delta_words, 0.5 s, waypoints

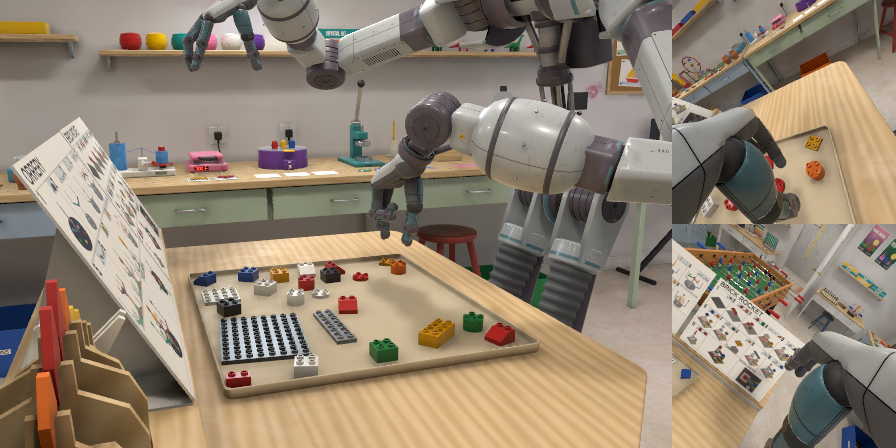R -246 -38 1478, 0 100 0, -90 0 -43, 119, tips 21 -14 152, 30 130 154, 6 130 155. L 113 292 1212, -1 100 -1, 61 -1 -80, 24, tips 21 -27 153, 22 -89 154, 8 -54 93. Camera 390, 0 22 98, 100 1 0

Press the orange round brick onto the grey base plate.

R right 0 tipaway 0t500500500i500500500m500500500 L right 4 down 38 away 41 cw 9 open 1t500500500i500500500m500500500
